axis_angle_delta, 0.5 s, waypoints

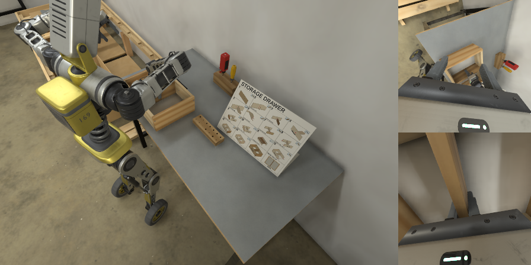R 399 38 55, 0 0 -100, 29 96 0, 15. L 425 374 315, 33 -34 -88, 61 -63 48, 75. Base. Camera -249 -745 1001, 48 35 -80, 59 -81 0

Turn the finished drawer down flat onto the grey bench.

right position: 0.0 0.0 0.3; rotation: -0.80 -0.60 0.05 0.5; gripper: 4.5
left position: -0.1 0.0 0.0
base: 0.0 0.0 0.0
